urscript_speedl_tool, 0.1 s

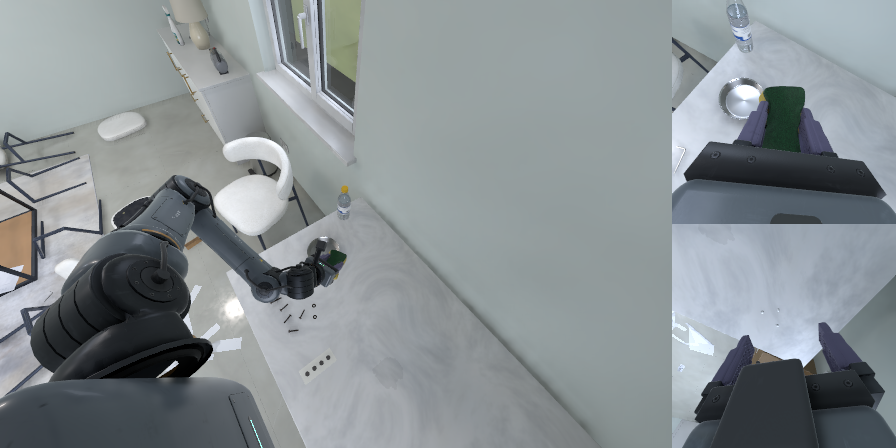R 281 701 -238, 0 100 0, 97 1 -24, 94. L -10 739 320, 40 71 58, 82 0 -57, 45. Base. Head 54 57. Camera 1007, 0 84 54, 100 0 0

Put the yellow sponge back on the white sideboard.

speedl(in_tool([0.000, 0.000, 0.000, 0.00, 0.00, 0.00]), a=5) # right
rq_move(0) # right
speedl(in_tool([0.057, -0.069, -0.008, 0.05, -0.07, -0.10]), a=5) # left
rq_move(139) # left
set_base([0.000, 0.000, 0.00])
set_head([0.00, 0.00])
